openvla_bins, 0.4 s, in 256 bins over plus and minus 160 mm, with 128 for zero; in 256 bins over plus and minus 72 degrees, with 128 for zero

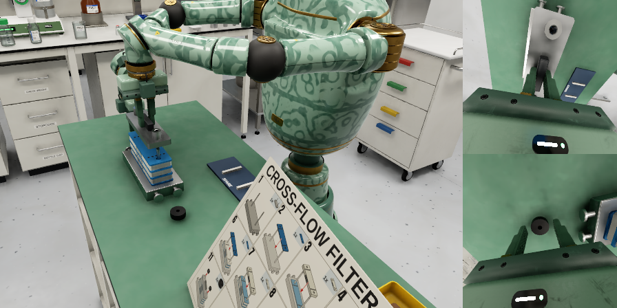R -302 -71 1184, -2 86 51, 49 45 -74, 53. L -215 -84 948, -2 86 51, 87 -23 43, 16. Base. Camera 591, 3 -85 -52

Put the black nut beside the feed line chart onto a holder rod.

128 134 132 128 128 128 122 128 135 132 128 128 128 0 128 128 128
